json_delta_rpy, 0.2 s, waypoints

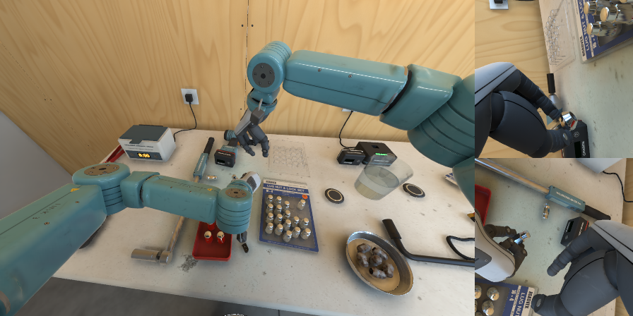R 535 -14 238, -10 -43 -90, 49 76 -42, 17, tips 15 25 124, 15 69 125, 7 44 74. L 518 42 113, 54 48 -69, -70 71 -6, 5, tips 15 -33 124, 16 -62 125, 7 -45 63. Base. Head 6 43. Camera 190 9 533, 73 8 -68, 11 -99 0

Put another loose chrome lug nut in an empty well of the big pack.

{"right": {"position": {"x": 16.4, "y": 35.6, "z": -29.4}, "rotation": {"roll": 0.6, "pitch": 4.5, "yaw": 4.3}, "thumb": {"thumb_x": 0.2, "thumb_y": 0.1, "thumb_z": 0.0}, "index": {"index_x": -0.1, "index_y": -0.1, "index_z": 0.0}, "middle": {"middle_x": 0.0, "middle_y": 0.1, "middle_z": -0.4}}, "left": {"position": {"x": 1.9, "y": -16.4, "z": 1.5}, "rotation": {"roll": 5.7, "pitch": -3.9, "yaw": -6.7}, "grip": 0.00, "thumb": {"thumb_x": 1.9, "thumb_y": -16.4, "thumb_z": -5.4}, "index": {"index_x": 2.6, "index_y": 16.4, "index_z": -5.8}, "middle": {"middle_x": 0.0, "middle_y": 0.0, "middle_z": -0.1}}, "base": {"forward": 0.0, "left": 0.5, "turn_left": 0.0}}
